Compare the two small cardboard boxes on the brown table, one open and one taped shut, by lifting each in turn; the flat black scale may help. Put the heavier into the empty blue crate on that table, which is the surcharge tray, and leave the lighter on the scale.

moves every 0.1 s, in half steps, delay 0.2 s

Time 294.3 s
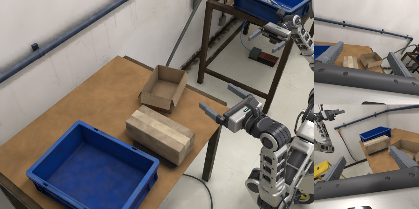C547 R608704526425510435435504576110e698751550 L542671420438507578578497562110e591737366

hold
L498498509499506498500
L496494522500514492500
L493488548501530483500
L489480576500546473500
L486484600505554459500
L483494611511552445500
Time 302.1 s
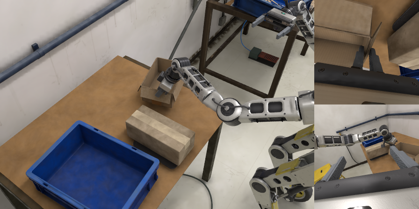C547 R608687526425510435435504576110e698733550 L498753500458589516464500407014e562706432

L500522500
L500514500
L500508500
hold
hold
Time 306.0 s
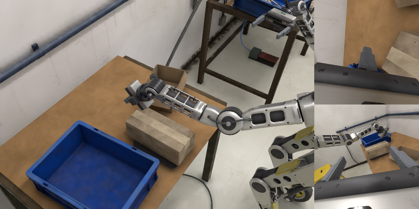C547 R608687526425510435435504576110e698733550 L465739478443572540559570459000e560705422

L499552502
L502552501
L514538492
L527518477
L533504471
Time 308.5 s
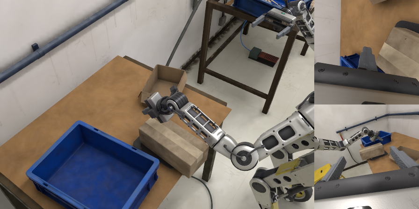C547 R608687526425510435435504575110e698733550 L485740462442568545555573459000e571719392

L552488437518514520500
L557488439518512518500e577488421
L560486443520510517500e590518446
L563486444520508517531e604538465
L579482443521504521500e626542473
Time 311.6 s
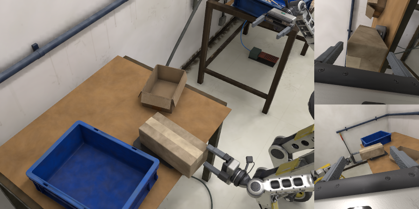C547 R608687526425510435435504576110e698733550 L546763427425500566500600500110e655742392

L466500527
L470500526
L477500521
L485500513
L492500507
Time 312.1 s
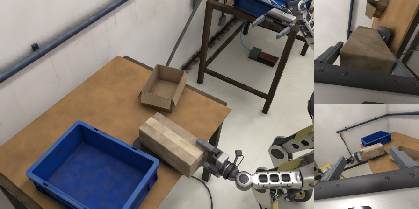C547 R608687526425510435435504576110e698733550 L536763435425500566500600500110e647745394

L497500503
L499500502500502500500
L500500500
hold
hold
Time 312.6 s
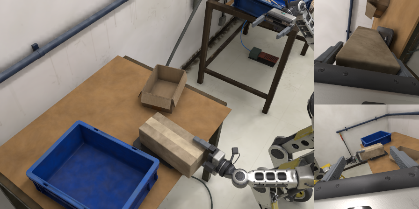C547 R608687526425510435435504576110e698733550 L534763437425500566500600500110e644746394

L500496500
L500494500500500500460
L500496500500500500460
L500500500500500500460
L500498500500500500490
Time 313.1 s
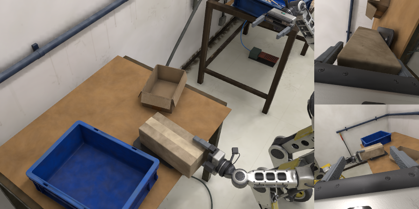C547 R608687526425510435435504576110e698733550 L534762437426500567500600500107e644746394

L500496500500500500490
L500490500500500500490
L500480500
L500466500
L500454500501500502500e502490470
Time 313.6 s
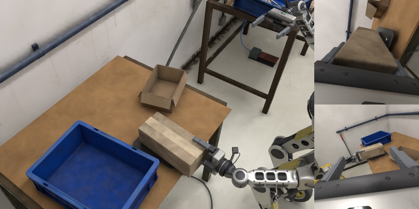C547 R608687526425510435435504576110e698733550 L534762437426500567501600500097e645745393

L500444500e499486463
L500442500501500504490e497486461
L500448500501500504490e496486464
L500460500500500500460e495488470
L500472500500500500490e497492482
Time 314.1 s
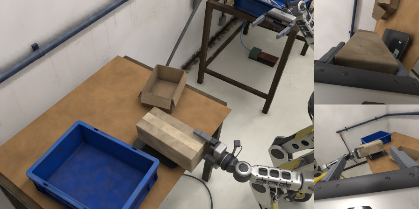C547 R608687526425510435435504576110e698733550 L534749437425500567500600500103e645742384

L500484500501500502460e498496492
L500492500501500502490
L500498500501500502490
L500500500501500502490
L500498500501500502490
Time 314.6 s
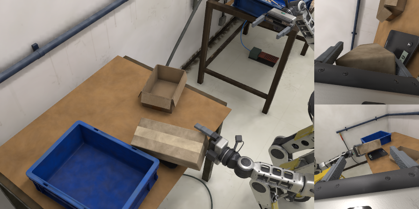C547 R608687526425510435435504576110e698733550 L534743437425500567500600500110e643740378

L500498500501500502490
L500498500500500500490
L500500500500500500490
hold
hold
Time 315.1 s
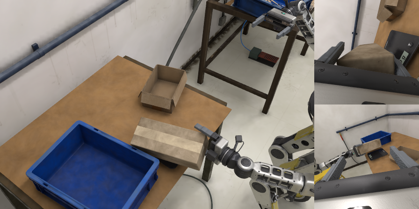C547 R608687526425510435435504576110e698733550 L534743437425500567500600501105e643740379

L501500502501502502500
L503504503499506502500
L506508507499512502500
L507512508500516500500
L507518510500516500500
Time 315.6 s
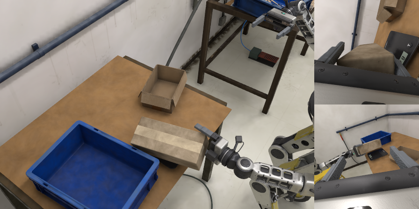C547 R608687526425510435435504576110e698733550 L534744437427500568500600500105e643740379

L507524510501514502500
L506526507501510502500
L502526501
L500522500
L500520500
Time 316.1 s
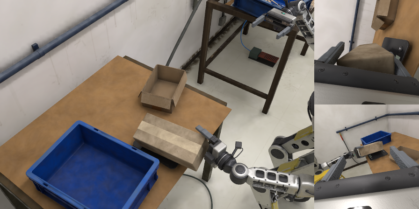C547 R608687526425510435435504576110e698733550 L536749439437499577500600501105e641742381

L500520500
L500524500498500494510
L498528499
L499534498
L500530500
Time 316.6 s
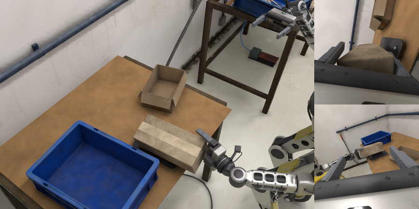C547 R608687526425510435435504576110e698733550 L536754440437497578497600501106e641743385

L500528500
L500520500
L500512500
L500506500
hold
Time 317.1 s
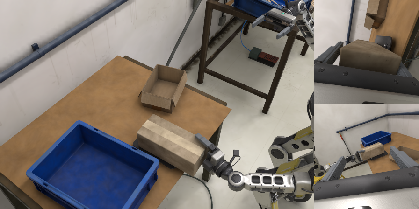C547 R608687526425510435435504576110e698733550 L536762439437499578500600500110e640745388

hold
L500500500500496500500
L498502501500490500500
L498502499500482500500
L497502497500474500500
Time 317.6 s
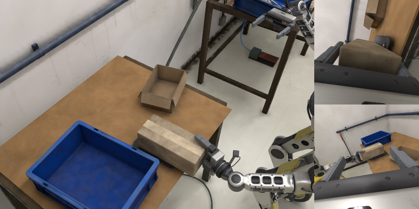C547 R608687526425510435435504576110e698733550 L536762439436500577500600500110e640745389

L494502495499470498500
L495502497499472498500
L498500499500480500500e521500527
L498500499500486500500e512500511
hold
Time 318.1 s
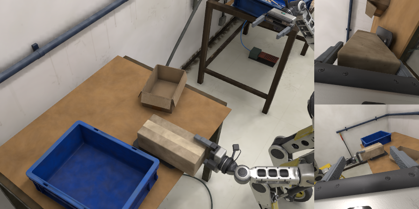C547 R608687526425510435435504576110e698733550 L535763439421500561500600500110e648746398

hold
hold
L500500500501500502460
L500500500501500502460
L500502500500500500460
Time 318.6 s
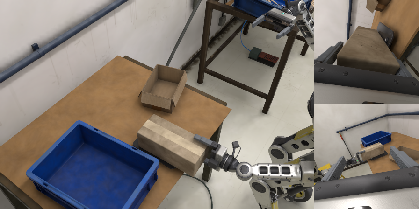C547 R608687526425510435435504576110e698733550 L534763438417500556500600500110e650746399

L500500500500500500490
L500496500500500500490
L500490500500500500490
L500478500
L500464500
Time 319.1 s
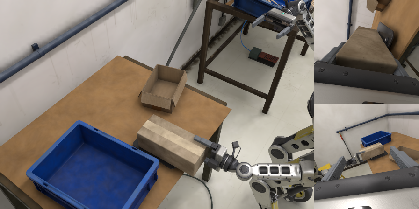C547 R608687526425510435435504576110e698733550 L534763438417500556500600500097e650746400

L500450500
L500442500
L500442500
L499446498e483478436
L500458500
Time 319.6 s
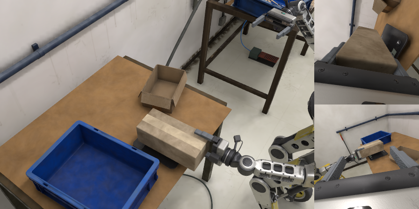C547 R608687526425510435435504576110e698733550 L534751438417500556500600500097e650743391

L501472502
L501484502
hold
hold
L499498498501500502500
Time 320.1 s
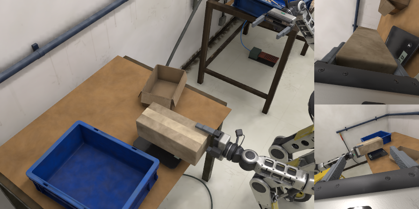C547 R608687526425510435435504576110e698733550 L535743439417500556500600500097e646739378

hold
hold
hold
Le505508515
Le511512530
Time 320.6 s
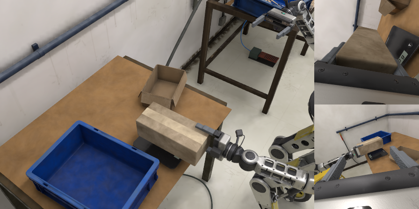C547 R608687526425510435435504576110e698733550 L535743438417500556500600500097e646739378

Le516516541
L498496501e514514542
L491486498502498499500e500508521
L484470494504498499500e484502496
L472450490504498499500e474506495
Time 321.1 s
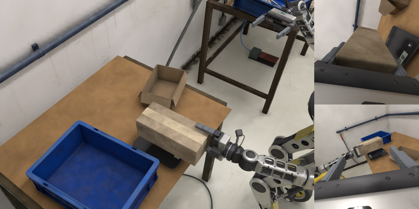C547 R608687526425510435435504576110e698733550 L534743438417500556500600500097e648741385

L462432484505498496500e467518522
L453420481508496493500
L445416475512492492500
L432418468517490489500
L421426465520488484500
